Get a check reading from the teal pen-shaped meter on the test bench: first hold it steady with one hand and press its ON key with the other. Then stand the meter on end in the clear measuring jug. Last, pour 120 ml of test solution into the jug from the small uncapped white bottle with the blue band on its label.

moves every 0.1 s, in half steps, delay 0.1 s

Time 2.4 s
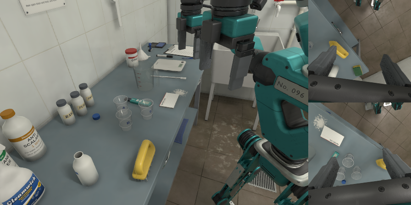C536 R527566411500600500539500408094e572527467 L533553342500600500539500408094e587512294

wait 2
R499500503500504500500
R495502504501510502500
R493502508499514503500
R490504512499520503500e500510509
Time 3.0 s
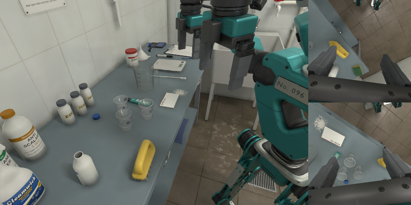C536 R526566412499600500534500406094e572527467 L533553342500600500539500408094e587512294

R486504513497528504500e498514510
R485506516497532504500e501514511
R483506519498536505500e503514510
R480508523498542505500e502514513
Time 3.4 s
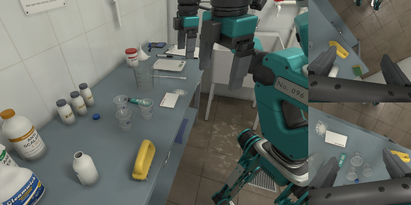C536 R524567415497600499516499401094e572530469 L532553342500600500539500408094e587512294

R478510524496548506500e502516513
R477512527496552506500e503520514
R476514529496556506500e502522513
R475514530494560505500e501524515
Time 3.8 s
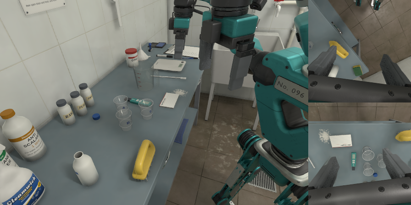C536 R519569420492600498480497402094e572534472 L533553342500600500539500408094e587512294

R475516530494564505500e501524515
R474520533495566507500e500524513
R472522534493570508500e499528516
R471522532490572507500e496530515
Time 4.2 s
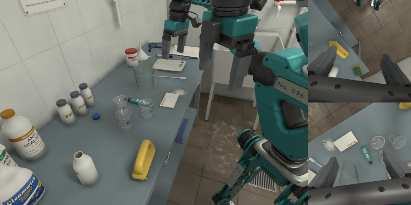C536 R513573427487599499437491423094e573539475 L533553342500600500539500408094e587512294

R471524532490572507500e495530513
R471526532490574507500e494530512
R470526530488574508500e494530512
R471528527488574508500e492530511
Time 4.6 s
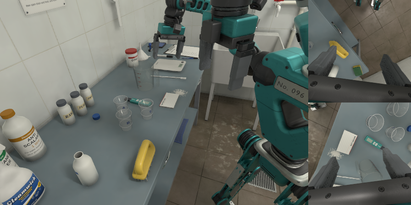C536 R506579435480598501405481477094e572546479 L533553342500600500539500408094e587512294

R471530527487574506500e489532510
R472530525488574508500e488530508
R470530521486574509500e487530506
R471530518486572509500e487530506
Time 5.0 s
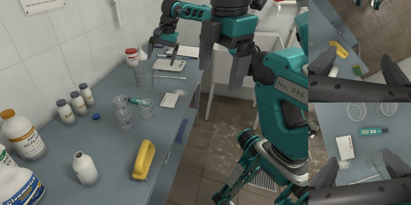C536 R500585441476597503407476527094e569553481 L533553342500600500539500408094e587512294

R473528518486570509500e487528504
R473528513487568511500e486526503
R474528510487564511500e483528502
R474526510487562511500e485522501
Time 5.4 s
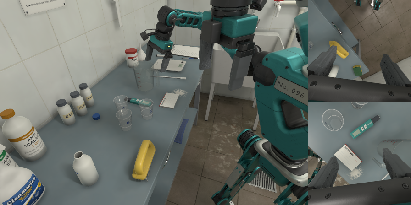C536 R493592445472596508442476578094e566560482 L533553342500600500539500408094e587512294

R475524508487558511500e484520499
R476522505488556512500e484522499
R475520503488552512500e487520500
R477518502488548512500e486516498
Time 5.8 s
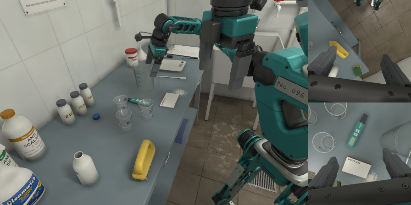C536 R488597446468594511478481596094e563565482 L533553342500600500539500408094e587512294

R480516501490546512500e482514495
R482514500490540512500e485514496
R482514500491536509500
R484512499491532509500
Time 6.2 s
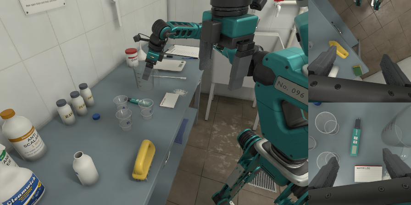C536 R483601446464592516517490598094e560568481 L533553342500600500539500408094e587512294

R488510497493528508500
R490508498494524510500
R490506498495520507500
R491504500495516504500
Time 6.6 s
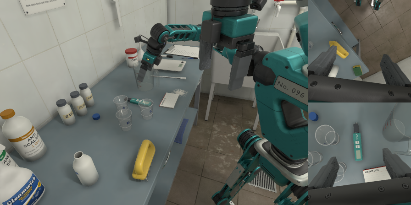C536 R480603446462591518536496593094e557569481 L533553342500600500539500408094e587512294

R493502499497510504500
R497502499499506503500
hold
hold
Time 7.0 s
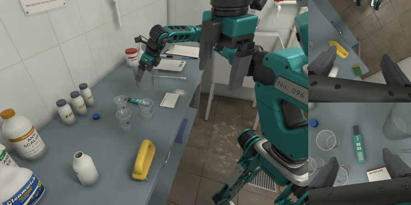C536 R479604446461590520545500590094e556570480 L533553342500600500539500408094e587512294

R500502500500500500468
R500514500
R500530500e506502504
R500552500e509502505
R500570500
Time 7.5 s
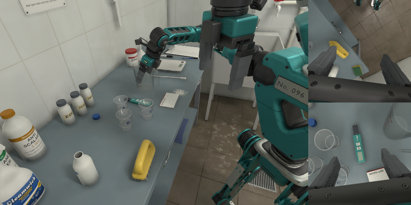C536 R479607446461590520545500589084e557570480 L533553342500600500539500408094e587512294

R500580500
R500582500
R500576500
R500568500
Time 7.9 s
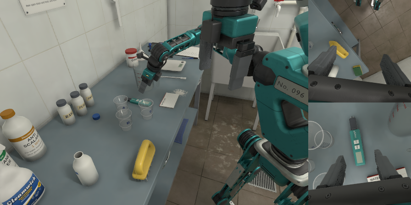C536 R479624446461590520545500589062e558570481 L533553342500600500539500408094e587512294

R500550500
R502532499
R502516499
hold
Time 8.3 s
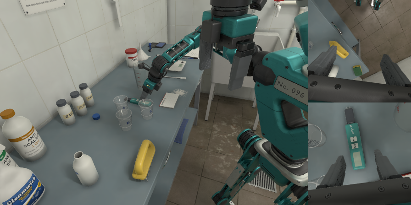C536 R479636446461590520545500590062e556571480 L533553342500600500539500408094e587512294

hold
hold
R498504501
R498510501
R498520501
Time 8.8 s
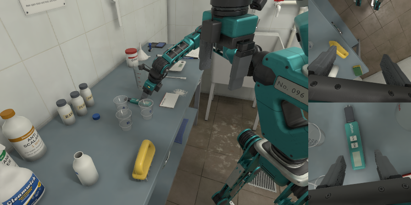C536 R479637446461590520545500590062e556571480 L533553342500600500539500408094e587512294

R498526501
R501528502500498500500
R501528502
R498520501
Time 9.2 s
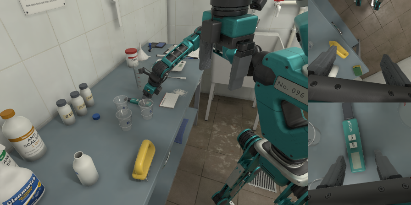C536 R479642446461590519544500590062e555572480 L533553342500600500539500408094e587512294

R498514501500500500460
R500508500500500500460
R500502500500500500460
R500500500500500500460
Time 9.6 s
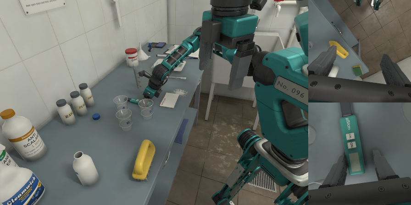C536 R478645446461590519544500590052e554573480 L533553342500600500539500408094e587512294

R500500500500500500460
R500500500500500500490
R500498500500500500490 L500500500500500500460
R500488500500500500490 L500500500500500500460
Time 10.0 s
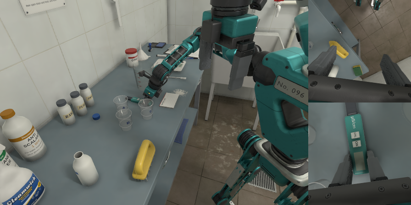C536 R478645446461590519544500590033e554573480 L533553342500600500539500408094e587512294

R500474500 L500500500500500500460
R500454500 L500500500500500500460
R499436498500496500500 L500500500500500500460
R501428493503488496500 L500500500500500500460
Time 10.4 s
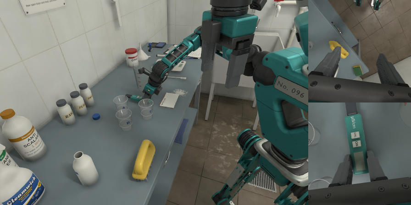C536 R478640446461590519544500590033e555571480 L532553342500600500539500408072e587512294

R500430487507480492500 L500500500500500500460
R499442480509468487500 L500500500500500500460
R499454476510458484500 L500500500500500500460
R499462474512452483500 L500500500500500500464
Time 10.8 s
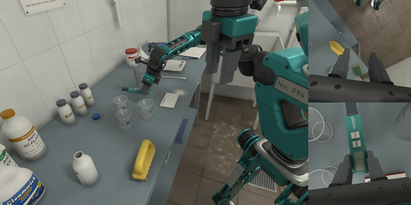C536 R478625443464592517529494596033e556571480 L532553342500600500539500408036e586512294

R498464472512450483500
R499464471510450484500
R499464471510450484500 L498502501
R500468467508448485500 L488512508508500503500
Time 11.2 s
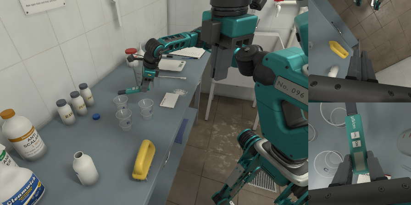C536 R478616437470595512490484598033e550574478 L532553342500600500539500408000e587512294

R498474463508448485500 L475526517517500507500
R499482461506448486500 L458542527526500512500
R497488457505448487500 L442556537534500515500
R498492454505448487500e464508475 L434564543542500518500
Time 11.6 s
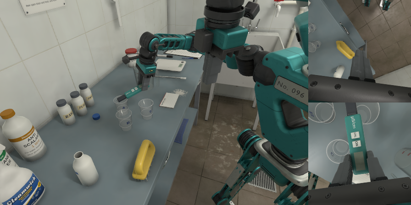C536 R478610429478597507450482585033e542578473 L527558346495599512538513409000e584515290

R497494453504448489500 L429566546545500520500e467544458
R497492453502448490500 L427566547547500519500e461552461
R498494454501448488500 L427566547545500520500
R497494453499448489500 L426566545545500520500
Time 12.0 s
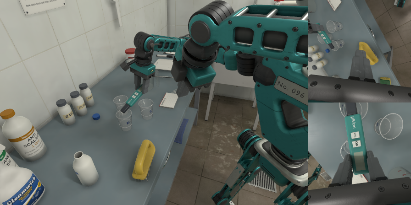C536 R477609419485599502419486558033e534580467 L512573356482588543534547419000e575525282

R499494452500446491500 L428566544547500519500
R499492452498446492500 L428564544546500522500
R497492453497448493500e472490469 L430560543544498521500
R498494454497446493500e476480474 L438556546539498517500
